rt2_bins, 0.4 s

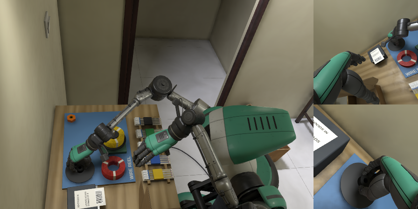R 710 -186 41, -1 0 -100, 100 5 -1, 25, tips 15 26 124, 22 66 126, 4 66 125, -12 61 122, -28 63 109. L 473 -13 318, 0 0 -100, -100 0 0, 96, tips 15 12 123, 21 -106 124, 4 -106 125, -13 -107 122, -28 -104 102. Base. Camera 741 538 1154, -29 -66 -69, -95 27 15

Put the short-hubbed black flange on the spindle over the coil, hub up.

0 98 104 172 128 128 113 229 128 128 128 128 128 128 128 128 128 128 128 128 128 128 128 128 128 128 128 128 128 0 128 128 128 128 128 128 128 128 128 128 128 128 128 128 128 128 128 128
